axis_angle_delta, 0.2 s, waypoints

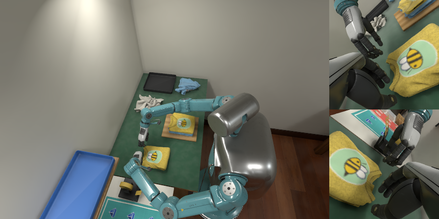R 591 -74 72, 1 0 -100, 25 97 0, 27, tips 15 26 124, 21 68 125, 4 67 126. L 584 70 73, 0 0 -100, -27 96 0, 26, tips 15 -26 124, 21 -68 125, 4 -67 125. Base. Camera 291 481 1195, 15 -60 -78, -98 -18 -5

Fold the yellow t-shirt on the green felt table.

right position: -1.1 -0.3 0.6; rotation: 0.11 0.96 0.27 0.2; gripper: 2.7; thumb: 0.0 0.0 0.0; index: 0.0 0.0 0.0; middle: 0.0 0.0 0.0
left position: -0.7 0.5 0.7; rotation: 0.05 0.95 -0.32 0.1; gripper: 2.6; thumb: 0.0 0.0 0.0; index: 0.0 0.0 0.0; middle: 0.0 0.0 0.0
